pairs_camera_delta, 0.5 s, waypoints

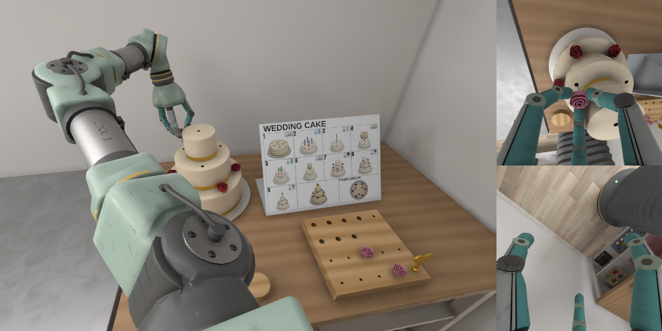R 462 379 -83, 0 80 60, -34 -57 75, 142, tips 0 -82 147, 71 41 147, -71 41 147. L -214 -107 739, 14 82 56, 77 -44 46, 24, tips 0 19 146, 17 -10 146, -17 -10 146. Base. Head 70 37. Camera 611, 0 -80 -60

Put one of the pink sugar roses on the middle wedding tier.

R: position x=+1 y=+1 z=+0 rotation rx=+0.0 ry=+0.0 rz=+0.1 | L: position x=+1 y=+10 z=+5 rotation rx=+0.1 ry=+0.0 rz=+0.2 grip=-15 thumb thumb_x=+0 thumb_y=-8 thumb_z=-3 index index_x=-11 index_y=+8 index_z=-6 middle middle_x=+9 middle_y=+6 middle_z=-4 | base forward=+0 left=+0 turn_left=+0.0 | head pan=-0.1 tilt=+0.0
